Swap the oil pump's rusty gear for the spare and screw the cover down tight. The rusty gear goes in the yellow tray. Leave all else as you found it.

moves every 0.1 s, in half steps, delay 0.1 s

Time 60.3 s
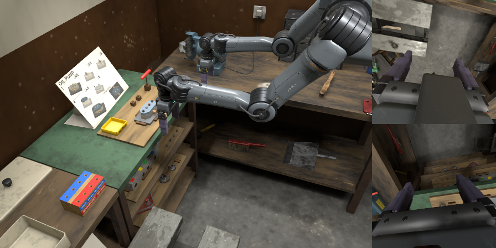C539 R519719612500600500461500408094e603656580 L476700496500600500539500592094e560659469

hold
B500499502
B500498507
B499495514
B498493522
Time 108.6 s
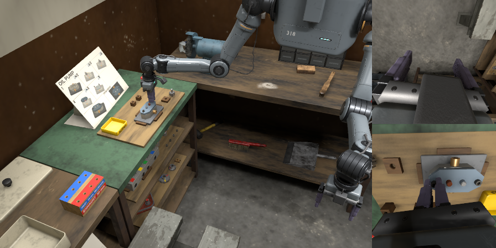C539 R443741600499600500487500401012e533688592 L613723406500600500414500551094e652682485

R502500500500384498500
R502500500500384500500
R502500500500384500500
R502500500502384499500
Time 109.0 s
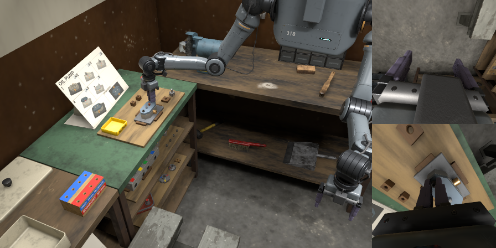C539 R443741600499600499570500428012e529685593 L613723406500600500414500551094e652682485

R502500500502386500500
R502500500500384500500
R502500500500384500500e485490511
R502500500502384500500e500500500
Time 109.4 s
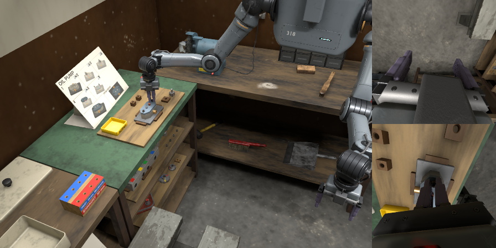C539 R443741600500600499600500510012e523682597 L613723406500600500414500551094e652682485

R502500500502384500500e500500498
R502500500500384500500e500500498
R502500500500386498500e500500498
R500500500500384498500e500500498
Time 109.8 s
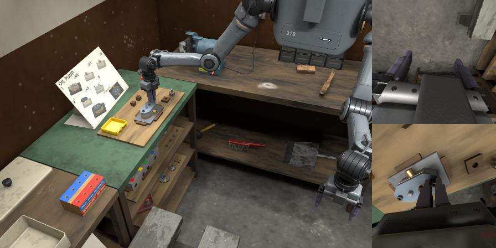C539 R443741600499600500554501584012e523682597 L613723406500600500414500551094e652682485

R500500500500384500500e498500500
R500500500500384500500e495496505
R500500502500388500500
R500500500500408500500e483486518
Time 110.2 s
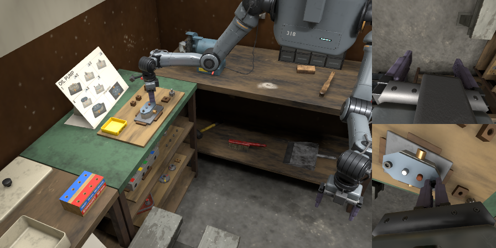C539 R443741600500600500469500595012e523681597 L614723406500600500414500551094e652682485

R502500500500432500500
R500498500500464500500
R500496500500490500500e500500494
Re502502490
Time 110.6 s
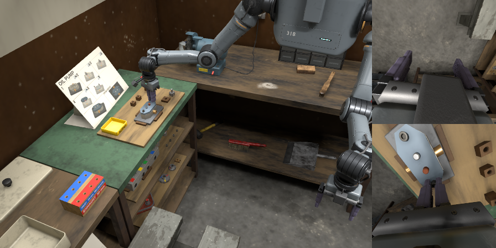C539 R443741600500600500425500566012e520679601 L614723406500600500414500551094e652682485

R500498500500500500500
hold
R500500500
hold
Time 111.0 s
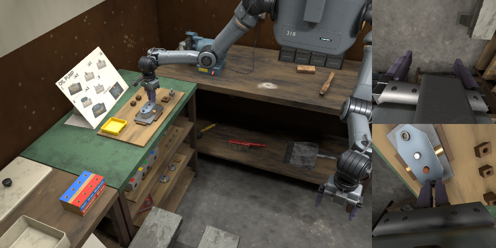C539 R443740600500600500424500565012e520679600 L613723406500600500414500551094e652682485

R500502500
R500504500500500500510
R500504500500500500508
hold
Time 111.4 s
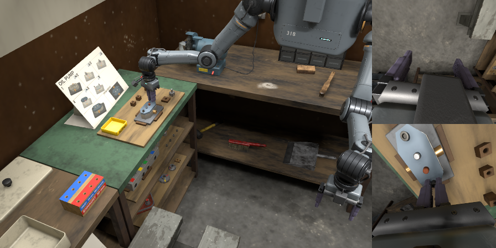C539 R443741600500600500424500565012e520679600 L613723406500600500414500551094e652682485

hold
hold
hold
R500500500500506500500
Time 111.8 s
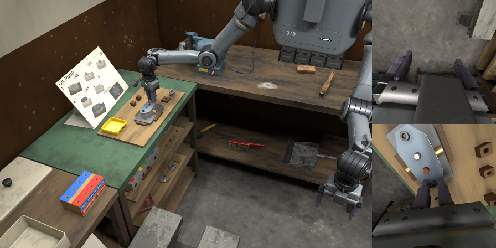C539 R443741600500600500424500565020e520679600 L614723406500600500414500551094e652682485

R500496500500530500500
R500490500500558500500
R500488498500584500500
R500486498500604500500
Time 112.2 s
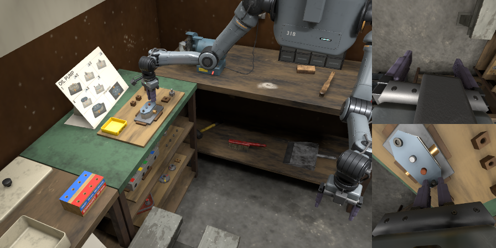C539 R443740600500600500442500581020e521680598 L614723406500600500414500551094e652682485

R499488496500612500500
R498490493500612500500
R496494491500612500500
R495496488500612500500
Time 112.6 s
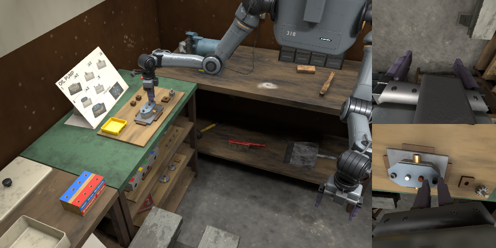C539 R443737599500600500521500598020e526684592 L614723406500600500414500551094e652682485

R493498488502612500500
R493500486502612500500
R494500484500612500500
R494500484500612500500
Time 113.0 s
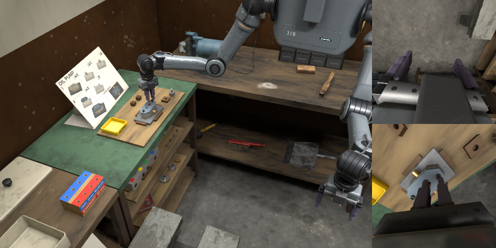C539 R442737596500600500588500547020e529686590 L614723406500600500414500551094e652682485

R491500485500612500500
R493500486500612500500
R493500486500612500500
R494500484502612500500
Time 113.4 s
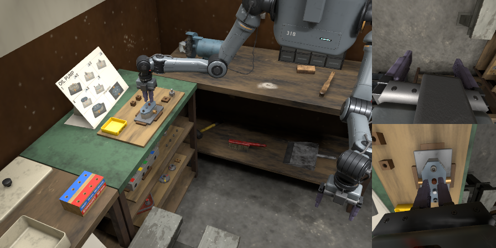C539 R440737593500600500593500462020e530686590 L614723406500600500414500551094e652682485

R494500484502612500500
R493500486500612500500
R491500485500612500500
R491500485500614500500
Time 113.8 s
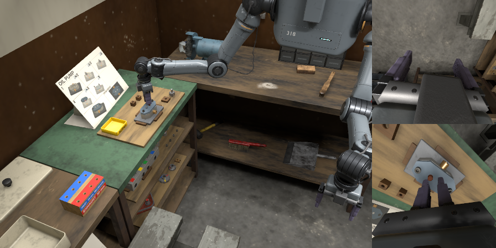C539 R439737589500600500531500405020e529686589 L614723406500600500414500551094e652682485

R494500484500612500500
R494500484500612500500e472482487
R493500486500612500500
R491498485500612500500
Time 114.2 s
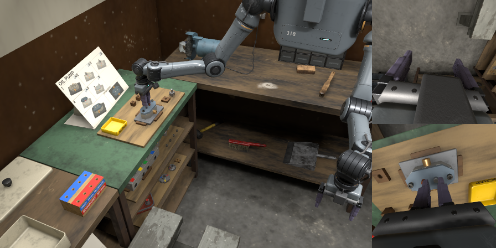C539 R437737586500600500447500415020e524683587 L614723406500600500414500551094e652682485

R493500486500612500500
R493500486500614500500
R494500484500612500500
R494498484500612498500e472472470
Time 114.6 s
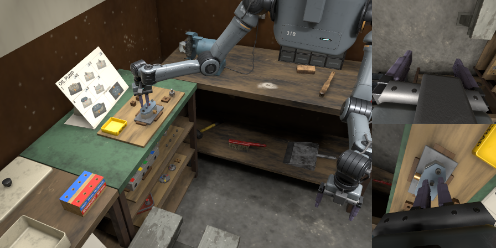C539 R436737583500600500401500486020e518678582 L614723406500600500414500551094e652682485

R493500486500612498500e481480477
R493502486502612500500e488486481
R495504486502612500500e492490484
R496506491500612500500e490488481
